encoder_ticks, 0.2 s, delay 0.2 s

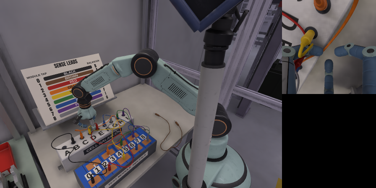R joints -34 43 75 -5 55 38, 487 344 101, 0 1 -100, 100 -2 0, 25, tips 0 -21 133, 17 10 133, -17 10 133. Torso joints 279. Base. Camera -166 573 742, 61 -58 -54, -68 -73 3
1658,2540,2902,1993,2676,2479,25,0,-21,133,17,10,133,-17,10,133,279,0,0,2048

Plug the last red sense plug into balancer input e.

1656,2528,2905,1993,2685,2480,23,0,-20,133,17,11,133,-18,10,133,279,0,0,2048
